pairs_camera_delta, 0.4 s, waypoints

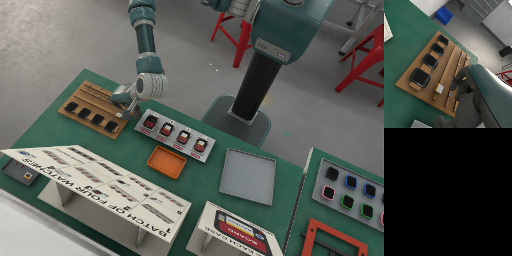R -225 -56 912, -8 48 87, -89 -44 16, 32, tips 16 10 118, 17 71 108, 6 43 74, -10 40 66, -22 39 60. Base. Camera 827, 9 -48 -87

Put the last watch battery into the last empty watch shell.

position x=-24 y=+1 z=+18 rotation rx=-0.2 ry=-0.1 rz=+0.6 grip=-14 thumb thumb_x=+1 thumb_y=+13 thumb_z=-12 index index_x=+0 index_y=-2 index_z=+0 middle middle_x=+0 middle_y=+0 middle_z=-1 little little_x=+0 little_y=+0 little_z=+0 | base forward=+0 left=+0 turn_left=+0.0
